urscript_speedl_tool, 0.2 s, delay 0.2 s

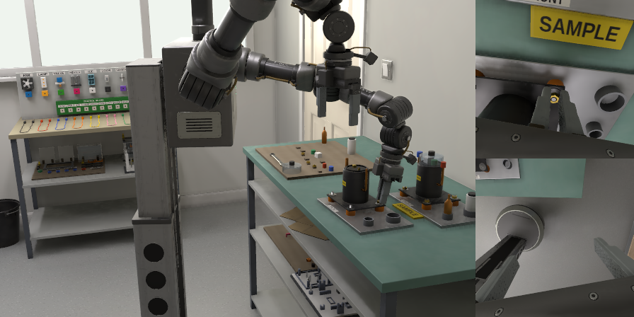R 229 274 1290, 0 100 0, 47 0 -88, 110. L 436 617 1635, -17 98 -3, 17 0 -99, 13. Base. Camera 666, -1 28 96, 100 3 0

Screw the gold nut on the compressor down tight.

speedl(in_tool([0.000, 0.000, 0.000, 0.00, 0.00, 0.00]), a=5) # right
rq_move(0) # right
speedl(in_tool([-0.003, 0.014, 0.001, 0.35, -0.02, 2.00]), a=5) # left
rq_move(232) # left
set_base([0.000, 0.000, 0.00])
